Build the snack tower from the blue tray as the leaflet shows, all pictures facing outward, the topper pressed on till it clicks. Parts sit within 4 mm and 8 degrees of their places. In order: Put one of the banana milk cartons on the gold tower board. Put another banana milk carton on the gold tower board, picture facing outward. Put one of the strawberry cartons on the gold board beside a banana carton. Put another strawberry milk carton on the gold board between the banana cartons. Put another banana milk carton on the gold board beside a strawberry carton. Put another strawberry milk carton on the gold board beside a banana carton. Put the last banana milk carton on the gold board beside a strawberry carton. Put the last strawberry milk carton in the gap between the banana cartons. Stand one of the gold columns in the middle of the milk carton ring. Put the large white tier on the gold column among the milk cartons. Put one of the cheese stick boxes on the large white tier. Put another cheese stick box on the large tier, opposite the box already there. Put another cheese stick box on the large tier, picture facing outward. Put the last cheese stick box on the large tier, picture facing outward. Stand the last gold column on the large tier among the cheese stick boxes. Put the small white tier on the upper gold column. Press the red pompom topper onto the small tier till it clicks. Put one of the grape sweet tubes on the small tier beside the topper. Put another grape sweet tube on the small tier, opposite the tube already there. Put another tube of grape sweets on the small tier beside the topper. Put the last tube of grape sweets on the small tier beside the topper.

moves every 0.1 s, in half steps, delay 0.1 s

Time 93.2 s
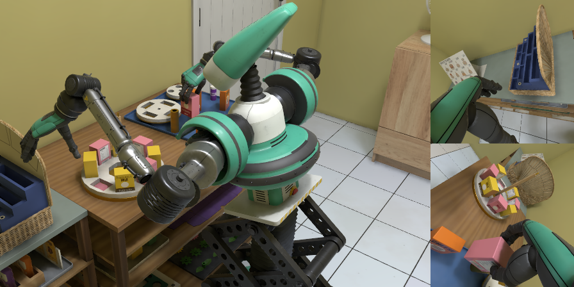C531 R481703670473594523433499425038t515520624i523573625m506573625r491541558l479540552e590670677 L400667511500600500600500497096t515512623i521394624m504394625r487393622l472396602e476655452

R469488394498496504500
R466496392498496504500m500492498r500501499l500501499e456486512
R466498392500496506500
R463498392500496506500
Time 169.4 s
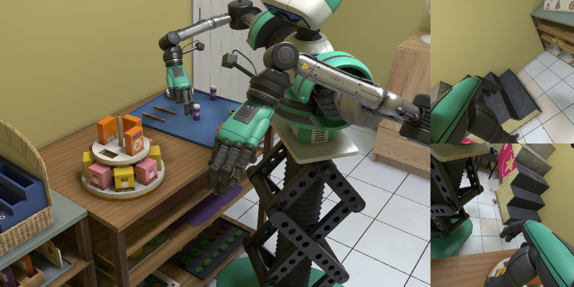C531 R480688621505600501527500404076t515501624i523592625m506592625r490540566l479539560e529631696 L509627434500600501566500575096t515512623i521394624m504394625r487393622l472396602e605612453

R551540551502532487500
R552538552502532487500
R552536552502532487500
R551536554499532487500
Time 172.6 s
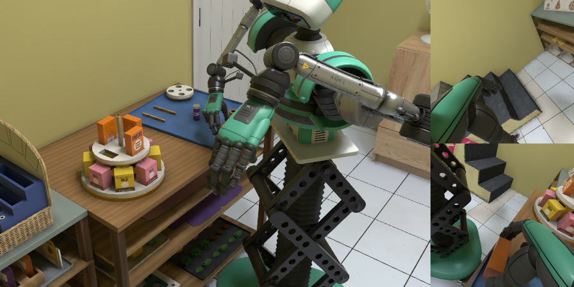C531 R513728653530594485457499410076t515501624i523592625m506592625r490540566l479539560e551615699 L509627434500600500566500575096t515512623i521394624m504394625r487393622l472396602e605612453

Rt500510500i500491500m500492500
Rt500513500i500487500m500488500
Rt500502500i500499500m500499500
Rt500505500i500499500m500499500r500500499l500500499
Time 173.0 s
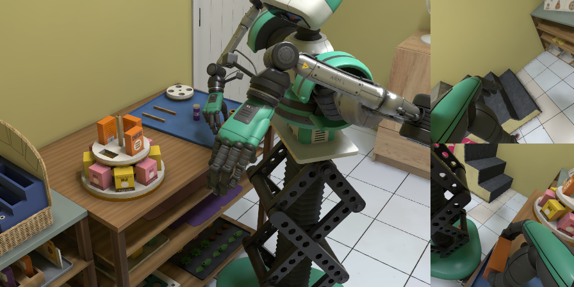C531 R513728653530594485457499410059t515510624i523583625m506584625r490540566l479539560e551615699 L509627434500600500566500575096t515512623i521394624m504394625r487393622l472396602e605612453

Rt501510500i500497500m500498499r500500497l501500497
R501496501t501514499i500493500m500494499
R500478500i500493500m500494499r500500497l501501497
R500456500t500513499i500492500m500493499r500500497l501501497
R500446500i499491500r500500497
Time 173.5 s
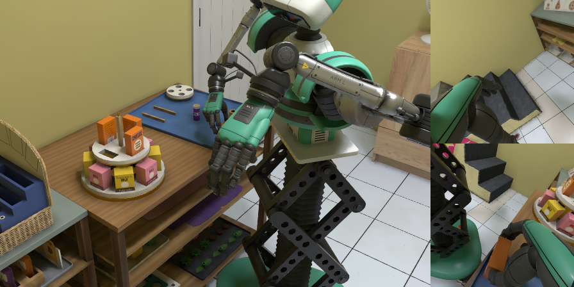C531 R513726654530594485457499410057t515512624i524584625m506585625r490540563l479539557e552614698 L509627434500600500566500575096t515512623i521394624m504394625r487393622l472396602e605612453

R500448500m500493499r500500497l500500498
R500466500t501513499r500500497l500500498
hold
Ri500493499r500501498l500501498
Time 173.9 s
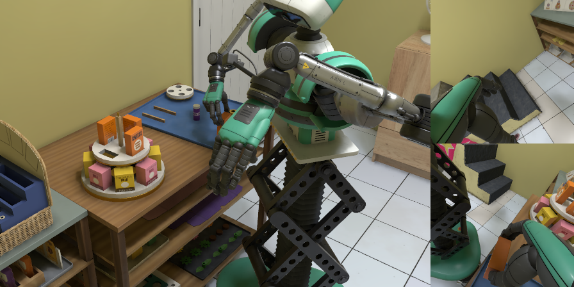C531 R513717654529594486457500410057t515512624i523583626m506584625r490540559l479540554e557608697 L510627434500600500566500575096t515512623i521394624m504394625r487393622l472396602e605612453

hold
B501500501
Rr499501499l500501499 B506505509
B516513522
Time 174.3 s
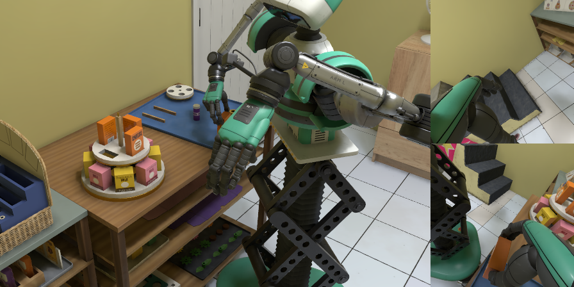C531 R513717654530594485457499410057t515512624i524583625m507584625r491541558l479541552e556608697 L509627434500600500566500575096t515512623i521394624m504394625r487393622l472396602e605612453

B527522535
Rt502513499i499493500r500501499 B533527542
B534529544
B530526539
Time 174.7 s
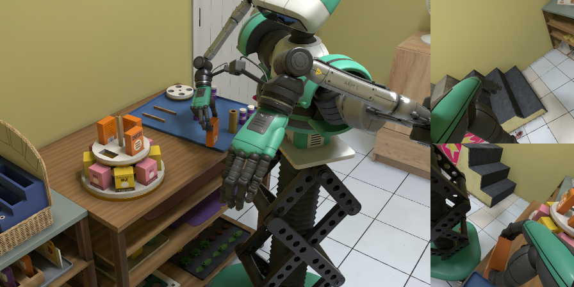C531 R499717639531594488465499406057t515512624i524583625m507584625r490541557l478542551e539608685 L515627421499600500559500581096t515512623i521394624m504394625r487393622l472396602e608612447

B522518528
B510508514
hold
R504502510
